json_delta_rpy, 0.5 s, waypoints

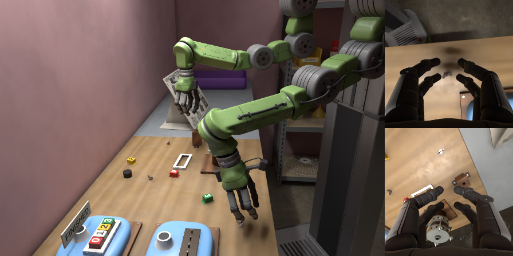R 530 -237 174, 0 0 -100, -80 -60 0, 19, tips 19 -17 146, 18 18 146, -18 18 147, -18 -18 147. L 487 304 58, -30 16 -94, 47 88 0, 33, tips 18 24 147, 18 -24 147, -18 -24 147, -18 24 147. Base. Camera 768 906 563, -20 -91 -37, -97 23 -4

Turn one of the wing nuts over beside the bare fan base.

{"right": {"position": {"x": -0.2, "y": 0.1, "z": 0.1}, "rotation": {"roll": -0.1, "pitch": 0.0, "yaw": 0.0}, "thumb": {"thumb_x": 0.0, "thumb_y": -0.1, "thumb_z": 0.0}, "index": {"index_x": 0.0, "index_y": 0.8, "index_z": -0.3}, "middle": {"middle_x": 0.0, "middle_y": 0.3, "middle_z": 0.1}, "ring": {"ring_x": 0.0, "ring_y": -0.3, "ring_z": 0.1}}, "left": {"position": {"x": 5.8, "y": 14.0, "z": -15.6}, "rotation": {"roll": 0.2, "pitch": 0.0, "yaw": 13.4}, "thumb": {"thumb_x": 0.0, "thumb_y": 0.4, "thumb_z": 0.0}, "index": {"index_x": 0.0, "index_y": -0.5, "index_z": 0.0}, "middle": {"middle_x": 0.0, "middle_y": -0.5, "middle_z": 0.0}, "ring": {"ring_x": 0.0, "ring_y": 0.6, "ring_z": 0.0}}, "base": {"forward": 0.0, "left": 0.2, "turn_left": 0.0}}
